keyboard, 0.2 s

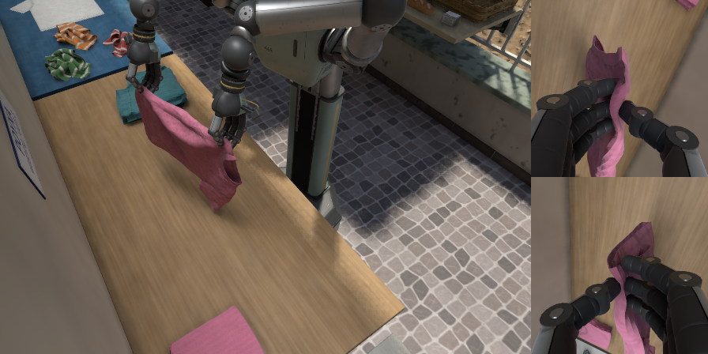R -376 688 921, -22 94 -25, 62 34 71, 0, tips 0 -7 143, 23 11 147, 0 11 145, -23 11 147. L -117 688 695, -22 94 -26, -62 -34 -71, 1, tips 0 7 143, 23 -12 147, 0 -11 146, -23 -11 146. Base. Camera 1898, -1 77 64, 100 1 0

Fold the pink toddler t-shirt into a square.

R> a3 f1 x1 L> a3 f1 x1 B -9 9 -1.5
